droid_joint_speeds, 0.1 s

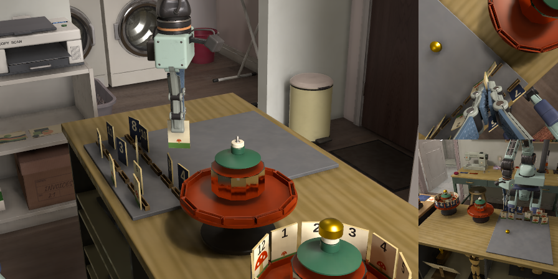R joints 16 29 3 107 -2 44 20, 486 -112 164, -1 0 -100, -53 -85 0, 2. Torso joints 400. Base. Camera 119 -1088 582, 37 84 -40, 91 -42 -3

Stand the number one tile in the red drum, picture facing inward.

[0.25, 0.07, 0.15, -0.14, -0.11, 0.08, -0.79, 1.00, 0.000, 0.000, 0.000, 0.00]
